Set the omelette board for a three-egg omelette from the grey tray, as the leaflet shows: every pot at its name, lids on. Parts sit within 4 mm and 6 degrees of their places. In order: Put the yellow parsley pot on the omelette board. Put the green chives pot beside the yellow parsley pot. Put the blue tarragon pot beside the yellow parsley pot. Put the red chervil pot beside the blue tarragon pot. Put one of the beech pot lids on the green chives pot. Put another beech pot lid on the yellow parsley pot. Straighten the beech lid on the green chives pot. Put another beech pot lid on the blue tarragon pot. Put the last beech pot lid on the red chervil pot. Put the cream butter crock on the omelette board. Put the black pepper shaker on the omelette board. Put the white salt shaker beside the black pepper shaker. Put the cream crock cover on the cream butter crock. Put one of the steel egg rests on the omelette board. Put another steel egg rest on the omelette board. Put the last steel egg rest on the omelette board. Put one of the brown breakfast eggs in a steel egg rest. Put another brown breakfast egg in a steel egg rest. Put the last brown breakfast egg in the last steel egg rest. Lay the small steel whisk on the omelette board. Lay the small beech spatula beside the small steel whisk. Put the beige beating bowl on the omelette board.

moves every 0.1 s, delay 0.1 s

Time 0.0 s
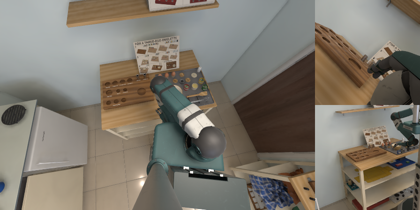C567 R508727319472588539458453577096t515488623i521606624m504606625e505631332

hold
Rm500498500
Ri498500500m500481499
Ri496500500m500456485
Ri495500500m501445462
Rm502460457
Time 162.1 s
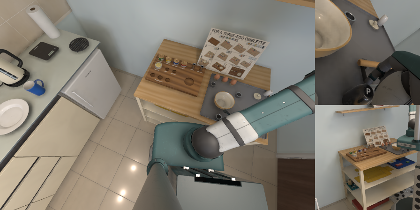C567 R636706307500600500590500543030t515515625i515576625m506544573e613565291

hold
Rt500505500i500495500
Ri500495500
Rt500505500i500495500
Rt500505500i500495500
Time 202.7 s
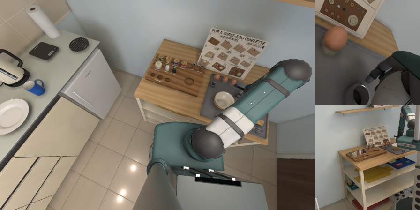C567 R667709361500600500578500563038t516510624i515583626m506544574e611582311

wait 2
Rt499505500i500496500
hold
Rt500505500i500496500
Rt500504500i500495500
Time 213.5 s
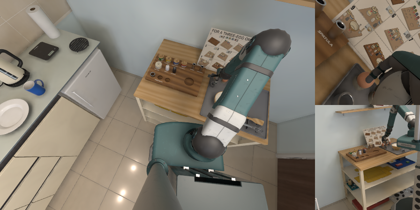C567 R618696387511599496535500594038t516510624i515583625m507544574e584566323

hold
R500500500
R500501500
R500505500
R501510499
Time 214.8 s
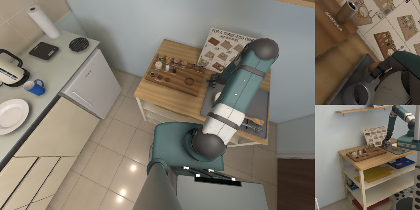C567 R619709386512599496535500594038t516510624i515583625m507544574e588577328

hold
Rt500505500i500495500
hold
Rt500505500i500495500
Rt500504500i500495500
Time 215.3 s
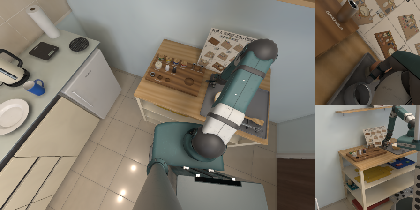C567 R619710386512599496535500594034t516513624i515580625m507544574e588577328

Ri500495500
Rt500503500i500495500
Rt500504500i500495500
Ri500496500
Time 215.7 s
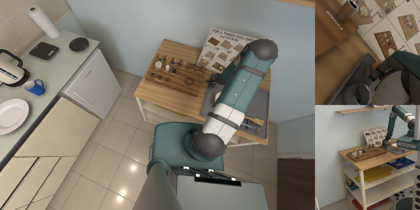C567 R619710386512599496535500594026t516517624i515573625m507544574e588577328

Rt500501500i500499500
Rt500505499i501495499m500500499
Rt500509499i501491498m500500497
Rt500510499i501490498
Rt501511498i501489498m500500497
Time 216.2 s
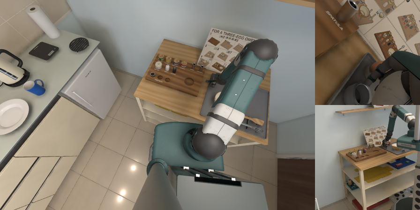C567 R619710386512599496535500594023t515519624i516571625m507544572e588577328

Rm500500497
Rm500500497
Rm500500497
hold
R500499500m500500497
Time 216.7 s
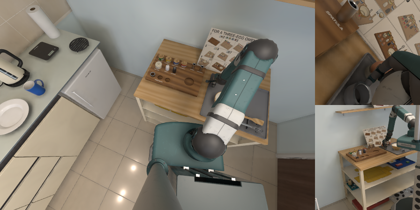C567 R619710386512599496535500594023t516520624i515571625m507544568e588577328

R500493500
R498485500m500500497
R490477501500498500500
R479474502499496500500
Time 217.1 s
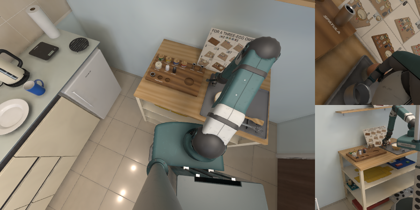C567 R618705386512599496535500594023t516520624i515571625m507544564e587575327

R464483505500493500500m500501499
R451494508500491500500
R446500509500489500500
R444500509500489500500
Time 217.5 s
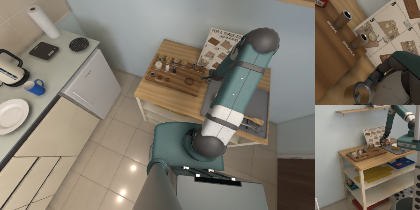C567 R602700389512599497524500597023t516520624i515571625m507545563e579567327

R443500508500489501500
R443501508499489501500
R443501509500488500500
R443500509500488500500
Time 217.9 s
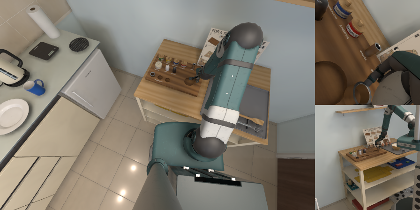C567 R579700392513599499507500600023t516520624i515571625m507545563e568566330

R443500508500488500500
R442500508500488501500
R443500509500489501500
R443500509500489501500
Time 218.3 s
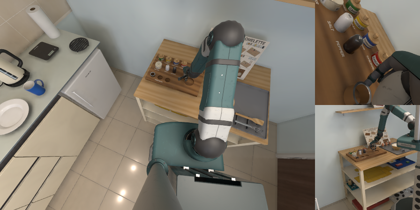C567 R556700395513599501490500599023t516520624i515571625m507545563e555566332

R443501507500488500500
R442501507500488500500
R443500508500489501500
R444500508500490501500
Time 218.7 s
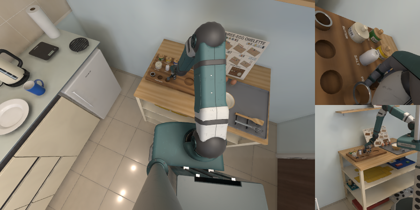C567 R532700399512599503473501596023t516520624i515571625m507545563e543567333

R449500506500491501500
R456500505500492500500
R467500504501494500500
R477500503501496501500
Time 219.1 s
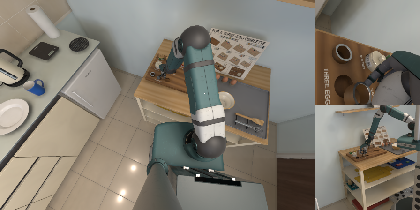C567 R512700402512599504460501592023t516520624i515571625m507545563e532570333

R488500501
hold
hold
hold
R500501499
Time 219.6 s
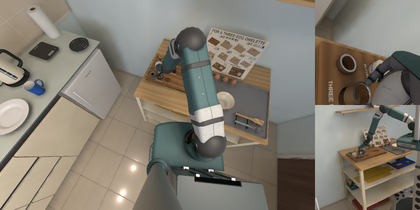C567 R508700402511599505458500591023t516520624i515571625m507545563e529571333

R500503500
R500505500
R500505500
R500505500
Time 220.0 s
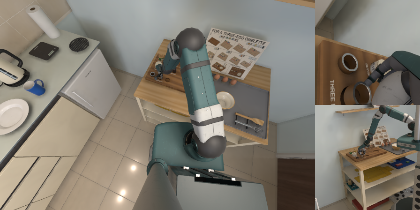C567 R508702402511599505458500591023t516520624i515571625m507545563e529572334

R500505500
R500506500
R501506500
R501506500
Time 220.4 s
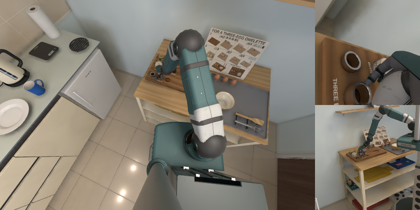C567 R508705402511599505458500591023t516520624i515571625m507545563e529574335

R500505500
R500505500
hold
R500501500
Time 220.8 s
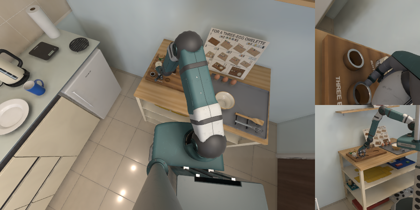C567 R508707402511599505458500591023t516520624i515571625m507545563e529576335

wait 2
Rt500509499i501491498
Rt500504500i500496500
R500499500t500499500i500501500
R500498500t500497500i500503500
Rt500496500i500504500
R501497500t500491500i500511500m500499504
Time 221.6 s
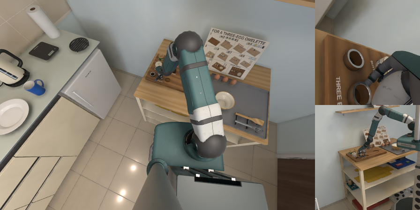C567 R508707402511599505458500591026t515518624i515573625m507545563e528576335

R501493500t500494500i500509500m500498507
R502488499m500498507
R510480498500502500500m500500506
R521475495499505501500m500501504
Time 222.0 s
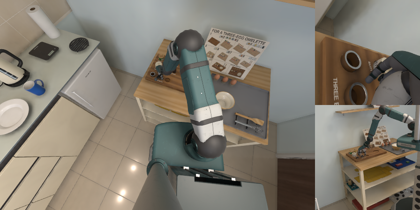C567 R508705402511599505459500591037t515511624i515582626m507543568e529574334

R536480492498509502500
R549490490497513502500m500500502
R555495489497514502500
R556496489498514502500
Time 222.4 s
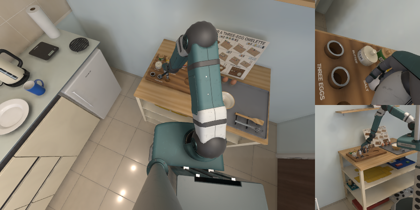C567 R522696399509600502471501596038t516511624i515583625m507544574e537565331

R556496486498515502500
R555495484498515502500
R555495482498515502500
R555495480498516503500
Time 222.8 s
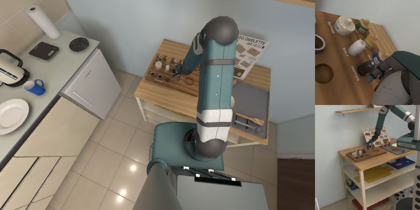C567 R545694393505600497492503600038t515511624i515583625m507543574e548561329

R553496476497516503500
R552495473498516503500
R551495471498516503500
R551495470498517503500
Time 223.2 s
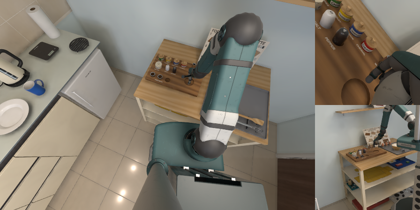C567 R566692383500600494515506599038t515511624i515583625m507543574e560556324

R550495468498517503500
R549495467499517503500
R547495465499518503500
R546494463499518503500
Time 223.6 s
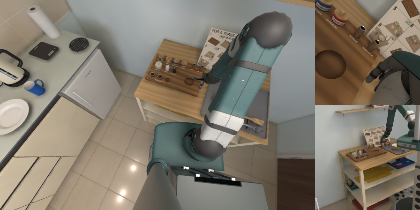C567 R586690370493600493540509591038t515511624i515583625m507543574e570552318

R543494461498518503500
R540494459499519503500
R536495455499519503500
R531495451499519503500
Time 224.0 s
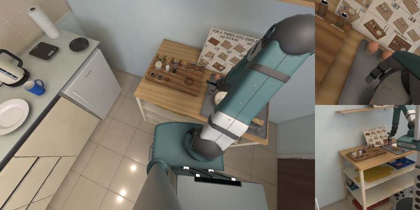C567 R603687355486599494562513577038t515511624i515583625m507543574e579548309

R525495448499518503500
R520495447499518503500
R517500446500519503500
R514507448500518503500
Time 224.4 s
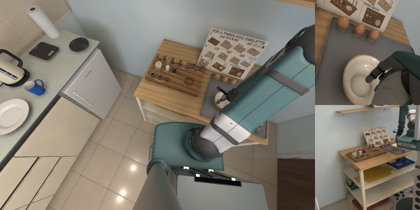C567 R613685334480598498580517557038t515511624i515583625m507543574e585544298

R511518458499515503500
R508526470499511502500
R505526483
R503519492500502500500
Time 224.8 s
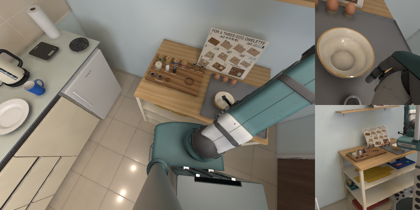C567 R616692317476597503590521538038t515511624i515583625m507543574e594548294

R502510496
hold
hold
hold
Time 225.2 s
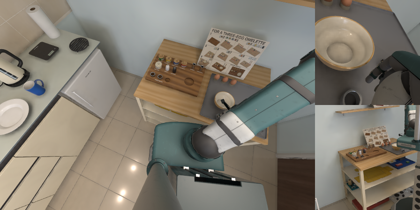C567 R617697315476597504591521536038t515511624i515583625m507543574e599552296

R500505500
R500511500500500500500
R500518500
R500522500
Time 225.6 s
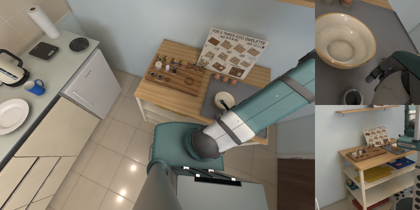C567 R617700315476597504591521536038t515511624i515583625m507543574e601554297

R500522499
R500519500
R500514500
R500509500
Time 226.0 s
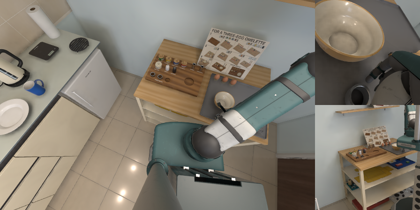C567 R617709315476597504591521536038t515511624i515583625m507543574e606563301

R500505499
hold
R500500500
hold
Rt500505500i500495500
hold
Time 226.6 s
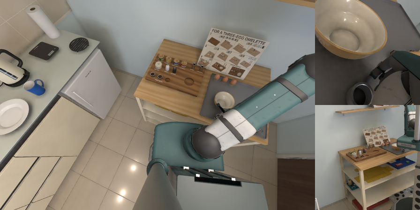C567 R617711315476597504591521536038t515511624i515583625m507543574e608566302

Rt500505500i500495500
Rt500504500i500495500
Ri500495500
Rt500504500i500495500
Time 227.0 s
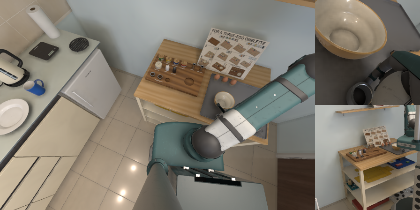C567 R617711315476597504591521536028t515516624i515576626m507543574e608566302

Rt500504500i500495500
Rt499500500i500495500
Rt500503499i500496499
Rt501507499i501493499m500500497
Rt501512498i501491498
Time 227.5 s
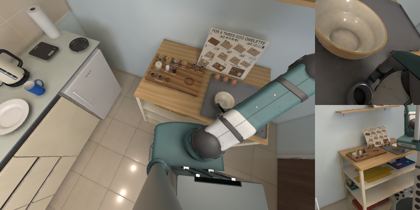C567 R617711315476597504591521536025t515517624i515572626m507543574e608566301

Rm500500497
Rt500512499i501489498m500500497
Rm500500497
Rm500500497
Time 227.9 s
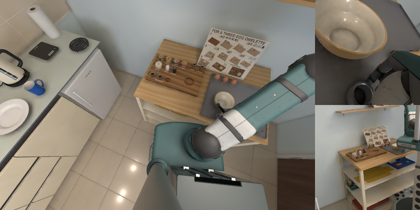C567 R617711315476597504591521536023t516519624i515571625m507543570e608566302

R500499500m500500497
R500493500
R500484500m500500497
R499471502500499500500
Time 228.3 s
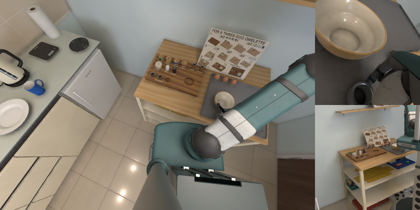C567 R617710315476597504591521536023t515520625i515572626m507543567e607565301

R496462505500498500500
R491458515500494500500m500501498
R485460525500490500500
R478471537500487500500
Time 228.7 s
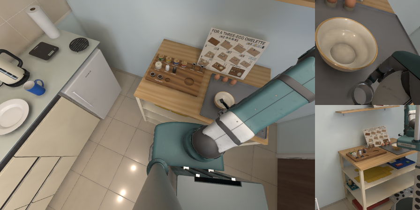C567 R616697317476597503590521538023t515520625i515572626m507544565e596551296

R472485545500485501500
R470497549500484501500
R469504550500484500500
R468507551500484500500
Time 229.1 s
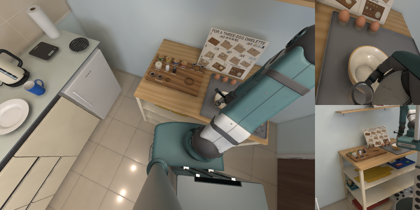C567 R607687332476597498581521555023t515520625i515572626m507544563e583545300

R466507550500485500500
R463507548500485500500
R461507546501486500500
R459508543501486500500
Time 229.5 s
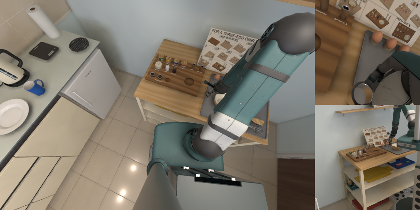C567 R592690354478597491564521574023t515520625i515572626m507544563e576549311

R456509541500486500500
R454509538500487500500
R452509536501487500500
R451508533501488500500
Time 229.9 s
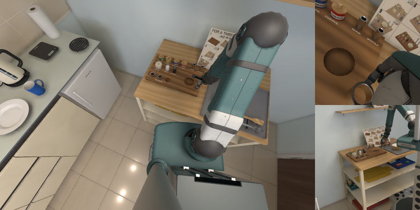C567 R575693371480597487547522585023t515520625i515572626m507544563e567554321

R449508531501488500500
R448509528500488500500
R448509526500488500500
R447509524501489500500
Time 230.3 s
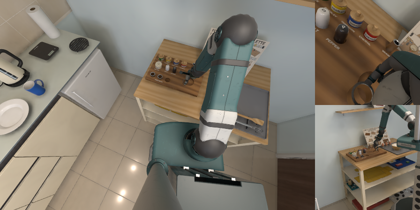C567 R555696384482597484531521593023t515520625i515572626m507544563e556559328

R447509522501489500500
R451508518500490500500
R457507515500492500500
R468505511501494501500
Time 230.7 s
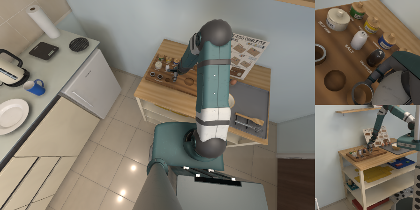C567 R534700393485597481515522597023t515520625i515572626m507544563e544566332

R479503507501496500500
R489501503
hold
R499500500
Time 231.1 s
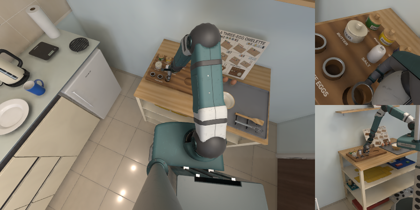C567 R525701396487597480508521597023t515520625i515572626m507544563e539569334

hold
hold
R500502500500500500500
R499505500
R499506500
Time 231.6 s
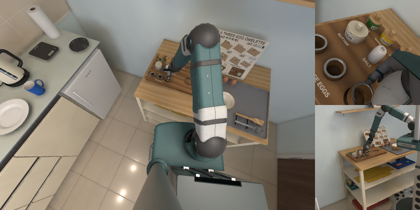C567 R524702396486597480508521597023t515520625i515572626m507544563e539569334

R500505500
R500505501
R500505501
R500506500
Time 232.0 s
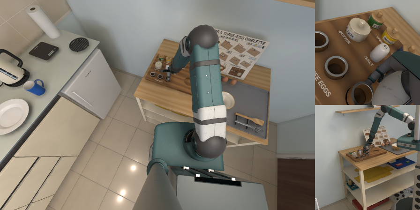C567 R524704396486597480508521597023t515520625i515572626m507544563e539571335

R500505499
hold
hold
Rt501506499i501493499
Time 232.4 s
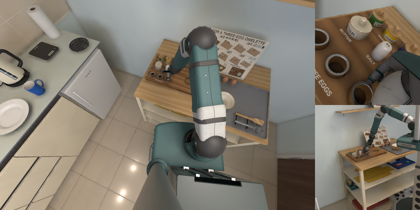C567 R524706396486597481508521597024t515519625i515572626m507544563e538572336

R500499500t500501500i500499500
Rt500498500i500502500
R500499501t500496500i500504500
R500498500t500493500i500508500m500500502
R500497500t500492500i500510500m500499506
R500493500t500495500i500507500m500498507
